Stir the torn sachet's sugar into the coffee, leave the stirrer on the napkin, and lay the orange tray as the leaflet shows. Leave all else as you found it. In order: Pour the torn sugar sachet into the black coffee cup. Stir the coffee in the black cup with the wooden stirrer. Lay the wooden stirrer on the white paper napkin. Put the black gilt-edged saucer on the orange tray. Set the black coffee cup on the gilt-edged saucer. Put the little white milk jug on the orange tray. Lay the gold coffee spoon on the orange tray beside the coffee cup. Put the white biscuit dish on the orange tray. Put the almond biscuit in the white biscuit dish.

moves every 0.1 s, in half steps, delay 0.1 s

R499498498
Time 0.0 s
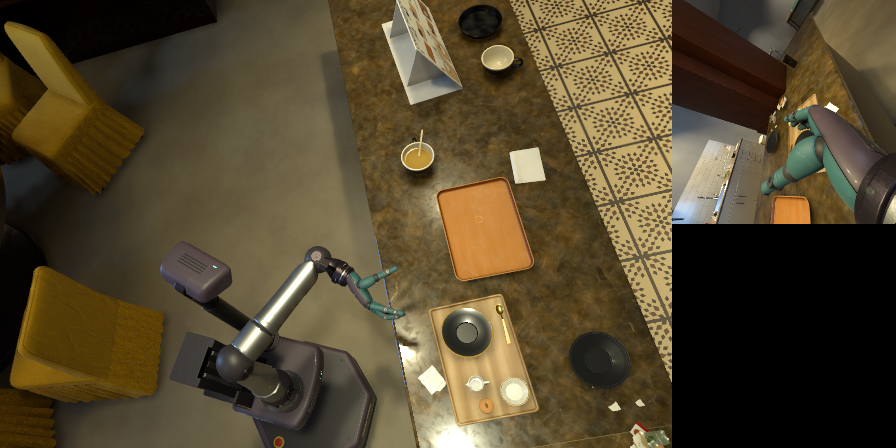C563 R467828352600497505505525403096t515488623i521606624m504606625r487607622l472604602e359825310

R499496498
R499490496e500490500
R497480497e500480500
R497468497e500466500
R497456499e501456502
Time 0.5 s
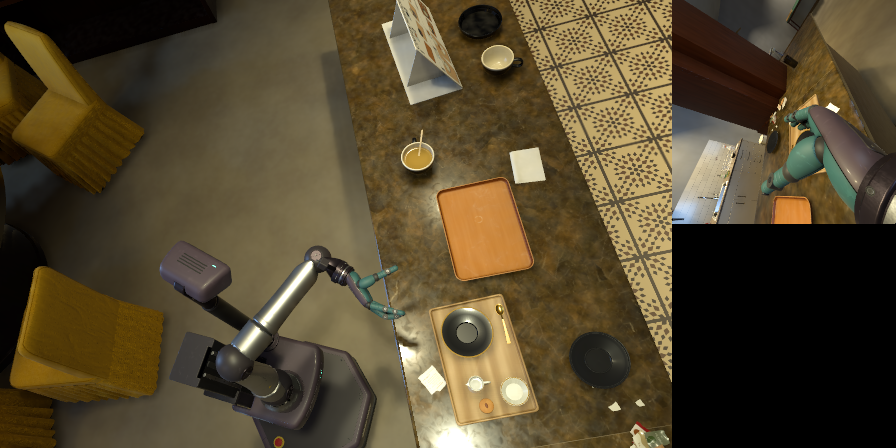C563 R467826352600497504505525403096t515488623i521606624m504606625r487607622l472604602e359824310

R499446498e501450502
R499436498e501448502
R499438498e501448502
R499438498e501448502
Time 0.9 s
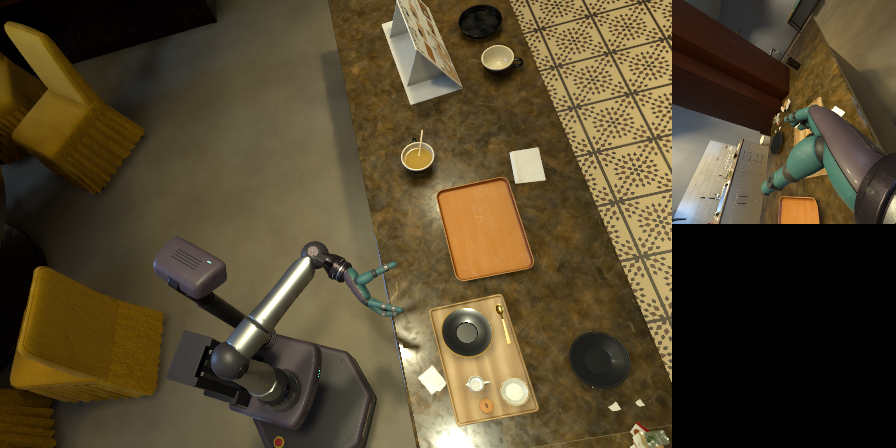C563 R467818352600497504505525403096t515488623i521606624m504606625r487607622l472604602e359816310

R499444498e500448500
R497448497e500448500
R497448497e500448500
R497446497e500448500
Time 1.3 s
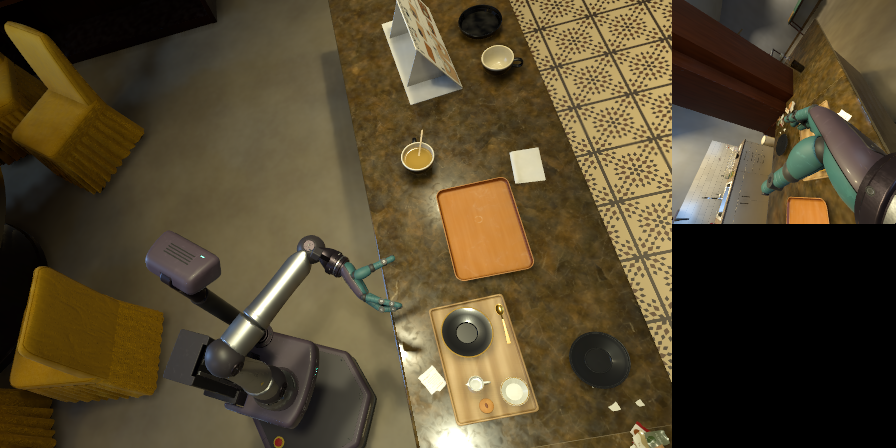C563 R467806352600497504505525403096t515488623i521606624m504606625r487607622l472604602e359805310

R499448498e501448502
R499446498e501448502
R499450498e501448502
R497446499e501448502
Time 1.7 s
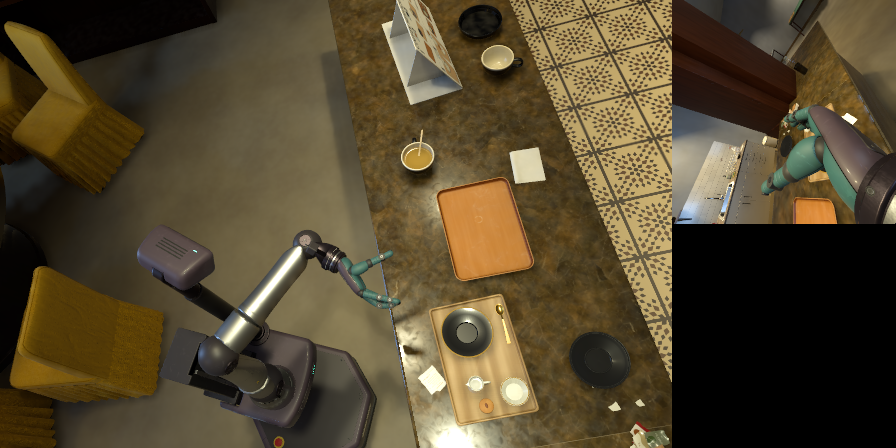C563 R468797352600497504505525403096t515488623i521606624m504606625r487607622l472604602e359796310

R497448499e500448500
R497446499e500448500
R499450496e500448500
R499448496e500448500
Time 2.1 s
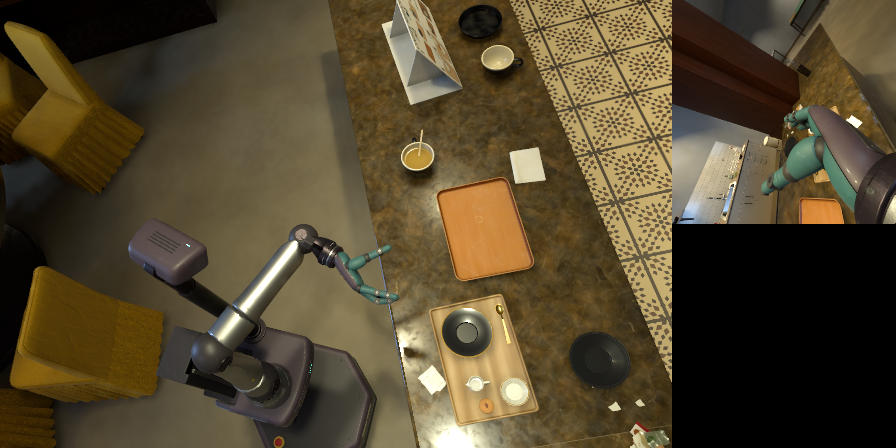C563 R467789352600497504505525403096t515488623i521606624m504606625r487607622l472604602e359789310

R499448496e500448500
R499446498e501448502
R499446498e501448502
R497446499e501448502
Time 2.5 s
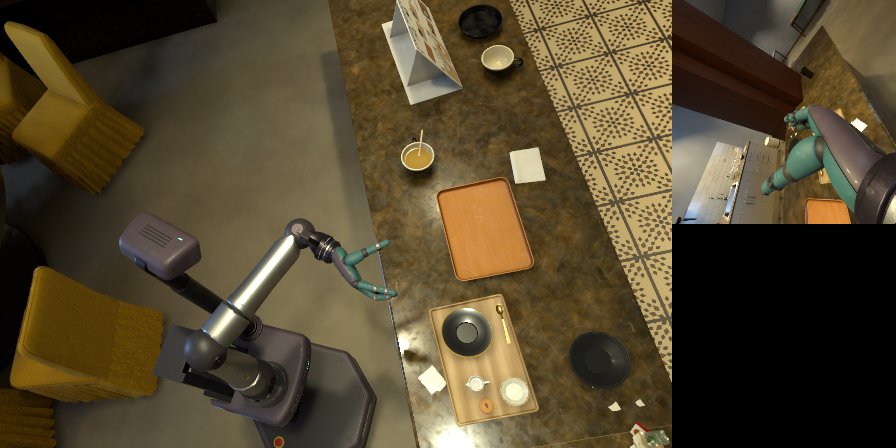C563 R467781352600497504505525403096t515488623i521606624m504606625r487607622l472604602e359780310

R497448497e500448500
R497448497e500448500
R499450496e501448502
R499454498e501448502
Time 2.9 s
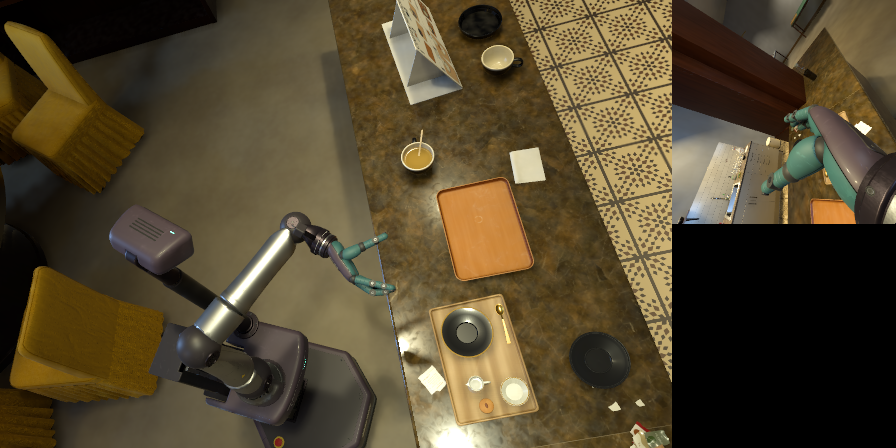C563 R467772352600497504505525403096t515488623i521606624m504606625r487607622l472604602e359771310

R499464498e501452502
R497476499e501466502
hold
hold
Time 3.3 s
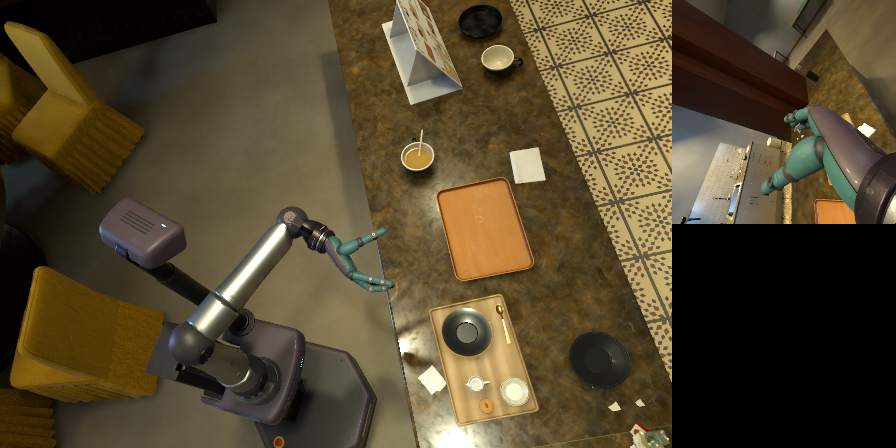C563 R467765352600497504505525403096t515488623i521606624m504606625r487607622l472604602e359762310

hold
R499496496
R499492496
R499482496e500486500
R499472496e501472502
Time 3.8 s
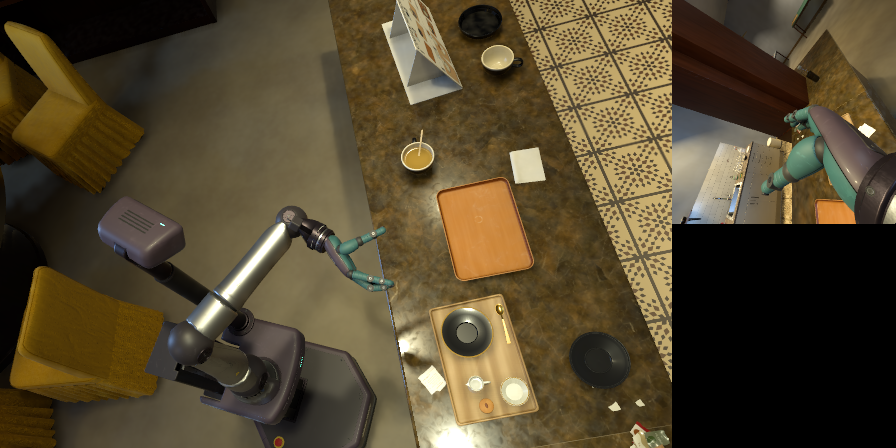C563 R467764352600497504505525403096t515488623i521606624m504606625r487607622l472604602e359762310

R497460497e501458502
R497452499e501452502
R497442499e501450502
R499436498e501448502
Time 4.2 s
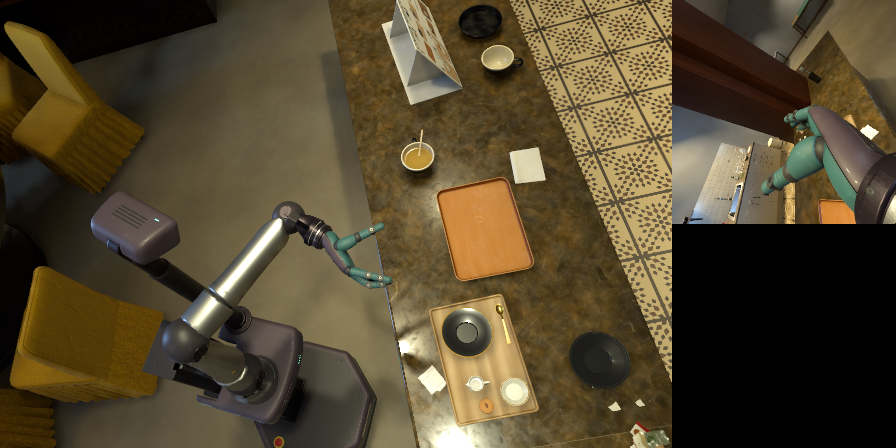C563 R467757352600497504505525403096t515488623i521606624m504606625r487607622l472604602e359756310

R499438496e501448502
R499444496e500448500
R497448497e500448500
R497446499e501448502
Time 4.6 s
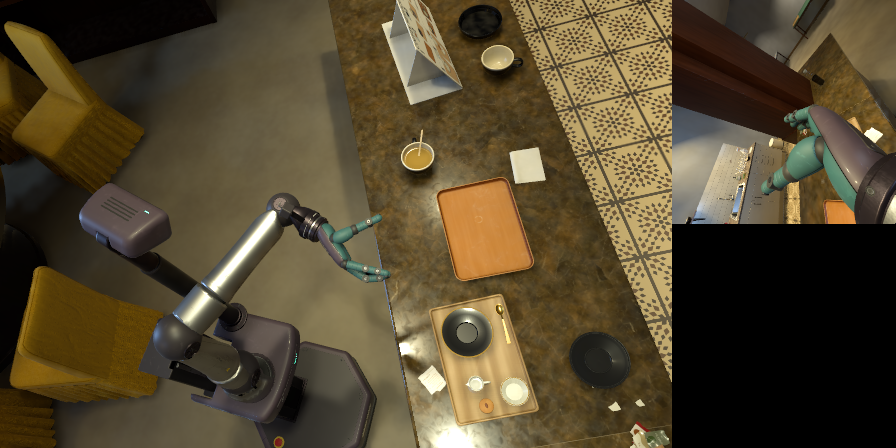C563 R468747352600497504505525403096t515488623i521606624m504606625r487607622l472604602e359747310

R497444497e501448502
R499446496e501448502
R499446496e501448502
R499448498e501448502
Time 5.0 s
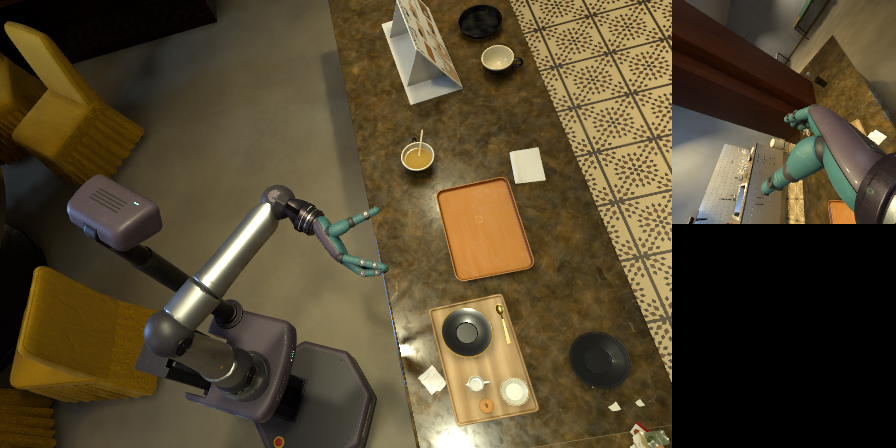C563 R468737352600497504505525403096t515488623i521606624m504606625r487607622l472604602e359736310

R497446499e501448502
R497448499e501448502
R497446497e500448500
R499450496e500448500
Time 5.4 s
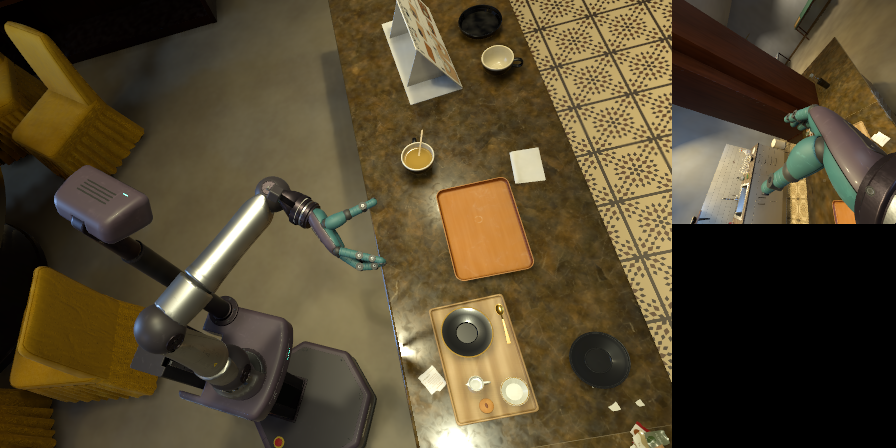C563 R468729352600497504505525403096t515488623i521606624m504606625r487607622l472604602e359729310

R499448496e500448500
R499448496e501448502
R497448497e501448502
R497446497e501448502
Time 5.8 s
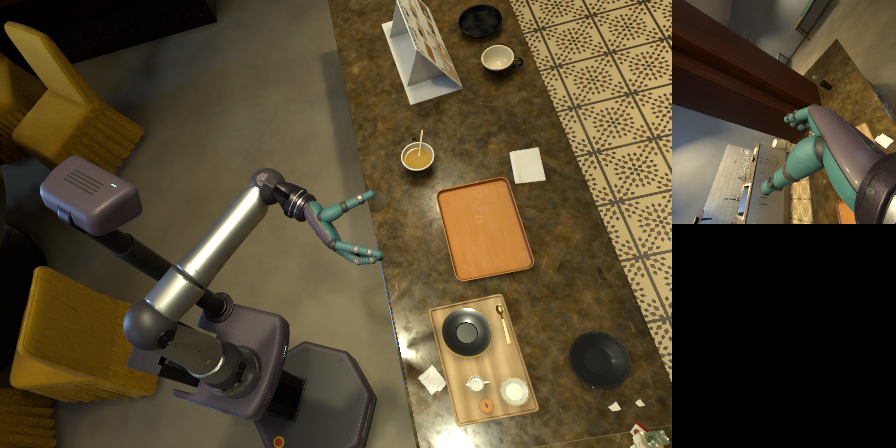C563 R468719352600497504505525403096t515488623i521606624m504606625r487607622l472604602e359718310

R497446497e501448502
R499446498e501448502
R499448498e501448502
R497448499e501448502
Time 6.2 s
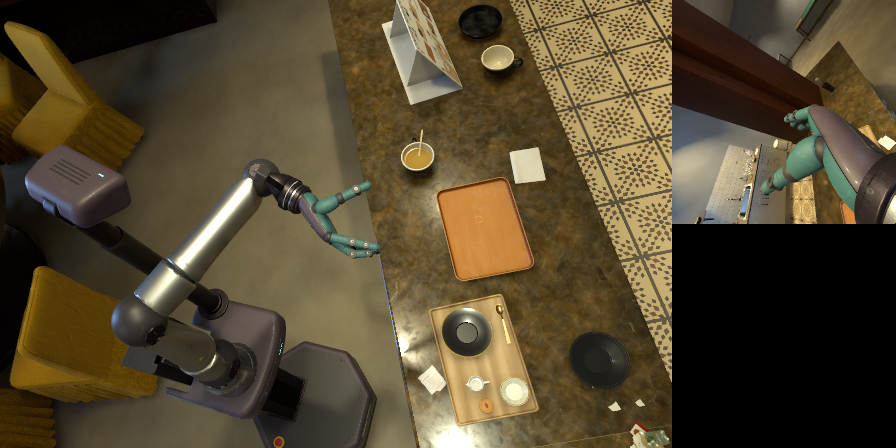C563 R468711352600497504505525403096t515488623i521606624m504606625r487607622l472604602e359711310

R497450497e500448500
R497458497e500448500
R499470496e501458502
R499482496e501474502
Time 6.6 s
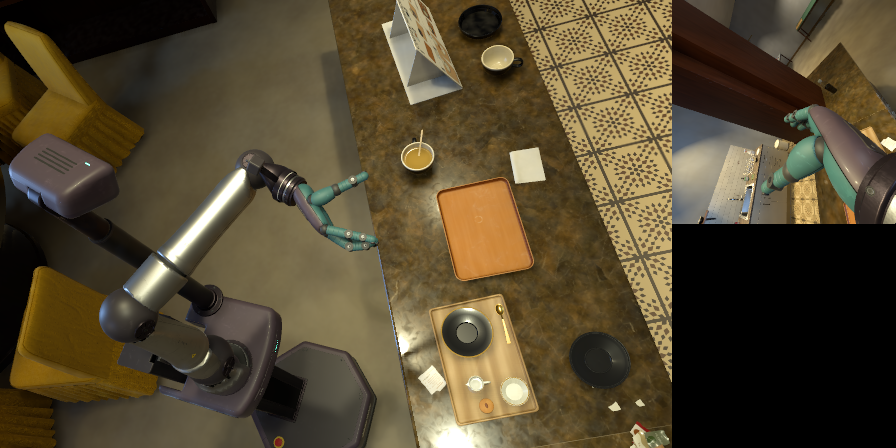C563 R467702352600497504505525403096t515488623i521606624m504606625r487607622l472604602e359700310

hold
hold
hold
hold
B501505503
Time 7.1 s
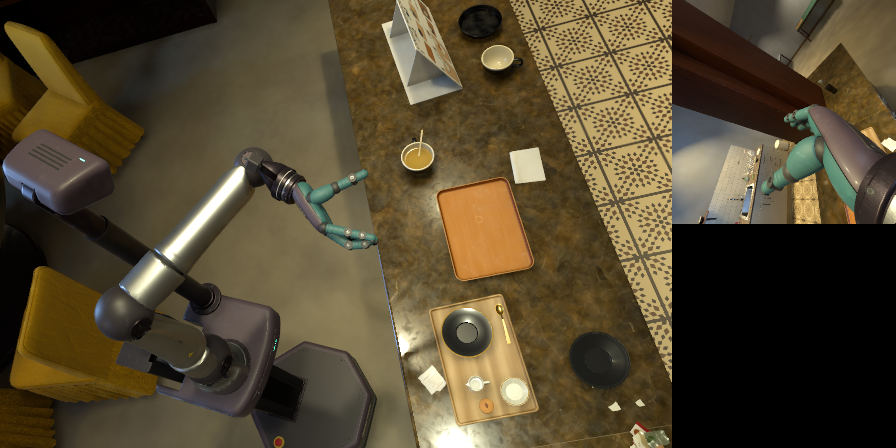C563 R468702352600497504505525403096t515488623i521606624m504606625r487607622l472604602e359699310

B502512507
B503521513
B504530518
B505538522
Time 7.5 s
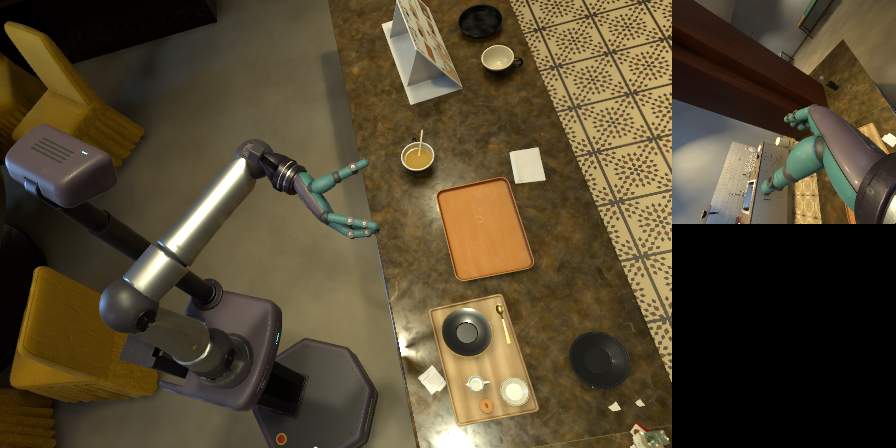C563 R469701363600497508508525403096t515488623i521606624m504606625r487607622l472604602e362699318

B506544526
B507549529
B508555533
B508559535
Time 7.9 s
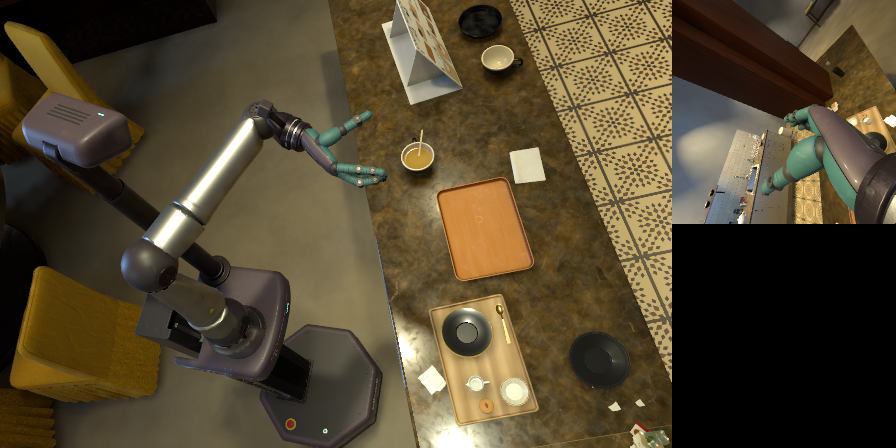C563 R472702388599497515515525404096t515488623i521606624m504606625r487607622l472604602e368699332

B508562537
B508564538
B508564538
B508564538
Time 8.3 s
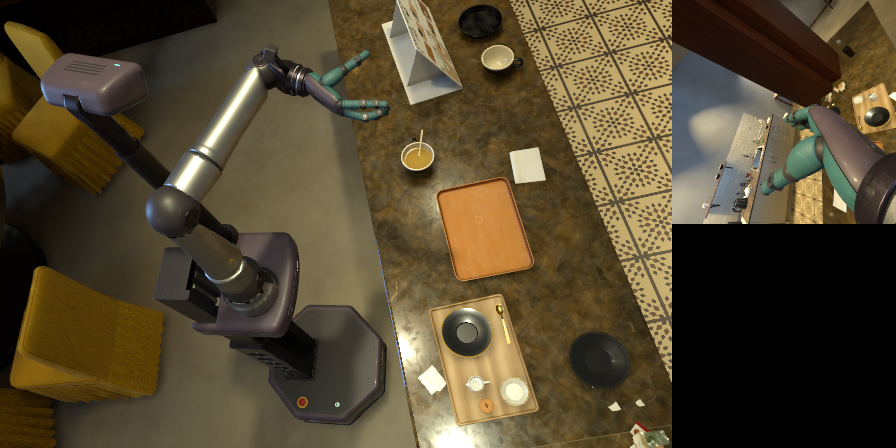C563 R473702427597497526525525406096t515488623i521606624m504606625r487607622l472604602e375699359

B508562537
B508559536
B507555533
B507550530
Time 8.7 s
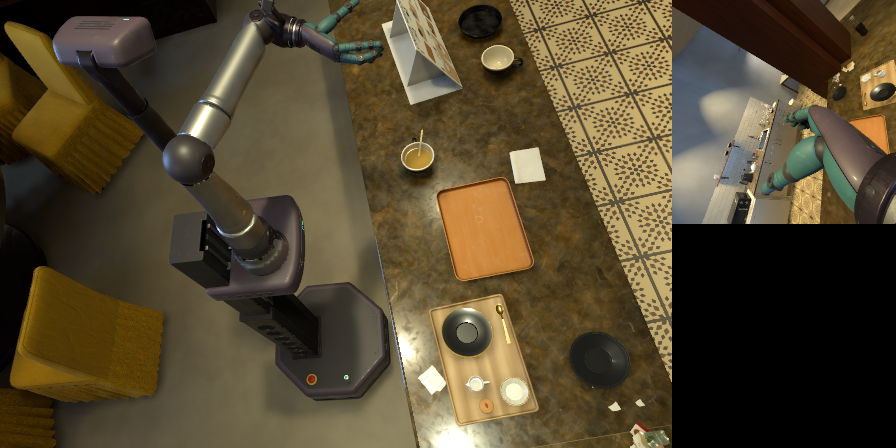C563 R470702464593497536535525410096t515488623i521606624m504606625r487607622l472604602e380699386

B506544526
B505537522
B504530518
B504522513
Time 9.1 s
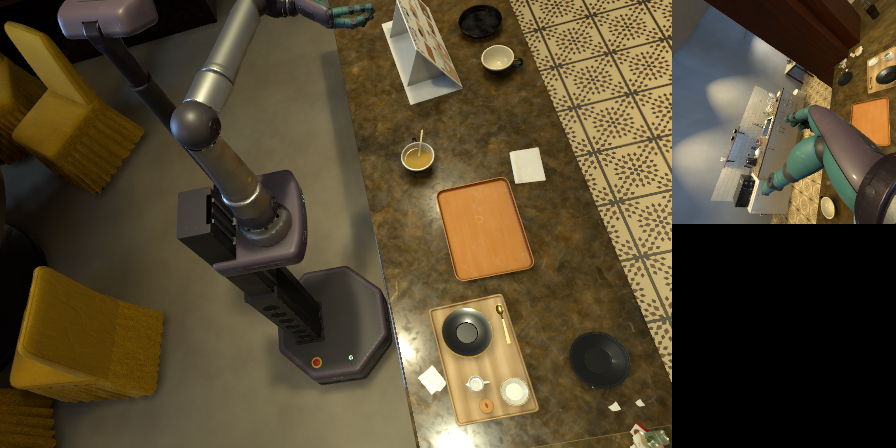C563 R466702489591497542542525412096t515488623i521606624m504606625r487607622l472604602e381699406

B502513508
hold
hold
hold
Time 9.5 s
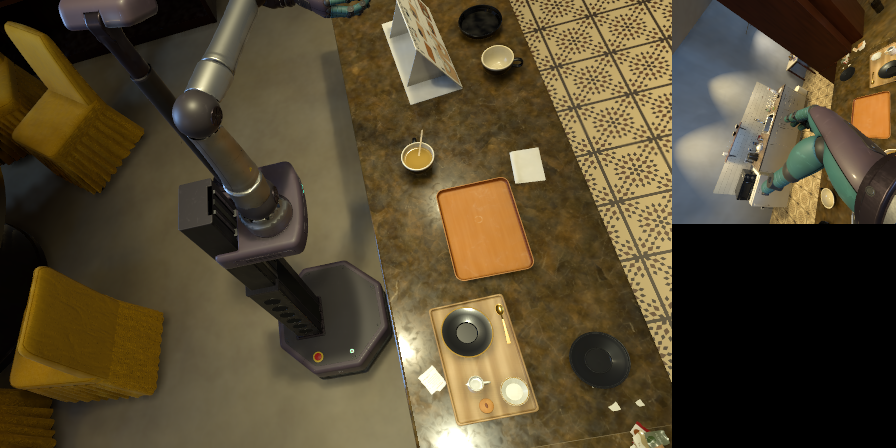C563 R464701495590497544543525413096t515488623i521606624m504606625r487607622l472604602e381699413

hold
hold
R500500500
Ri499500500m500491500r500498500
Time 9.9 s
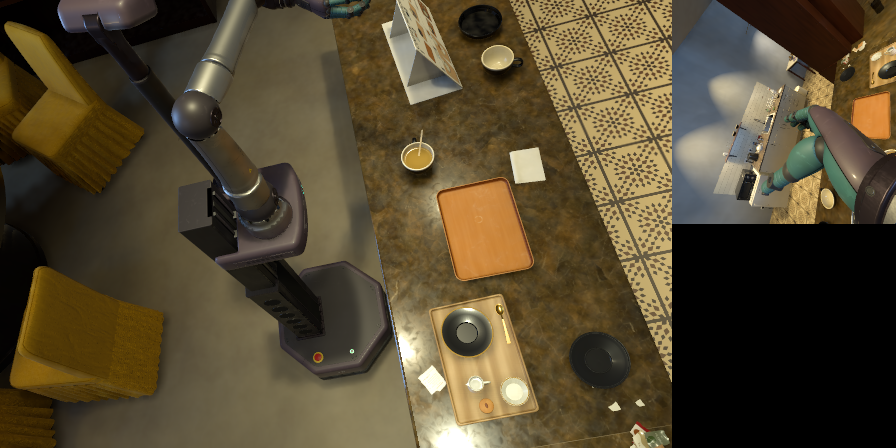C563 R464702496590497544544525413096t515488623i521606624m504606625r487607622l472604602e381699413

Ri497500500m500470494r500475500l501490505
Ri495500500m501448474r501445484l504460505
R499498496i495500500m502451454r502442458l507438483
Rm502472458r502464448l506450456
